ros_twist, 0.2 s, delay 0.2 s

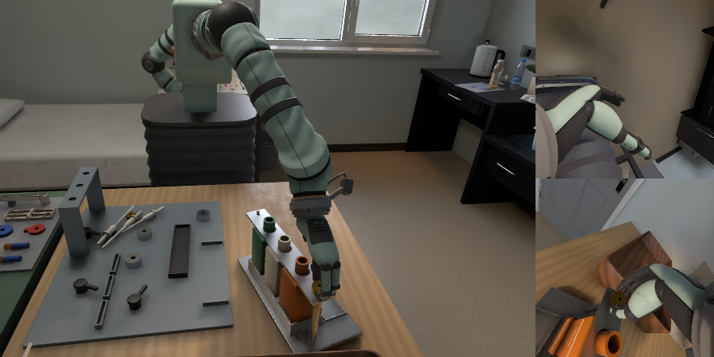R 149 -844 1029, 0 1 -100, 3 -100 -1, 23, tips 13 19 104, 20 54 105, 6 54 105. L 145 239 812, 82 -57 -10, -7 -27 96, 81, tips 13 10 103, 18 -89 104, 3 -90 105. Base. Camera -29 -1282 1469, 16 86 -47, 99 -16 4

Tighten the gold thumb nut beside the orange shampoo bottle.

right_twist: {linear: {x: 0.000, y: 0.000, z: 0.000}, angular: {x: -0.02, y: 0.02, z: -0.44}}
right_gripper: {position: 0.001}
right_thumb: {thumb_x: 0.003, thumb_y: 0.038, thumb_z: -0.026}
right_index: {index_x: -0.003, index_y: -0.024, index_z: -0.007}
right_middle: {middle_x: -0.003, middle_y: -0.023, middle_z: -0.013}
left_twist: {linear: {x: 0.000, y: 0.000, z: 0.000}, angular: {x: 0.00, y: 0.00, z: 0.00}}
left_gripper: {position: 0.081}
left_thumb: {thumb_x: 0.000, thumb_y: 0.000, thumb_z: 0.000}
left_index: {index_x: 0.000, index_y: 0.000, index_z: 0.000}
left_middle: {middle_x: 0.000, middle_y: 0.000, middle_z: 0.000}
cmd_vel: {linear: {x: 0.000, y: 0.000}, angular: {z: 0.00}}
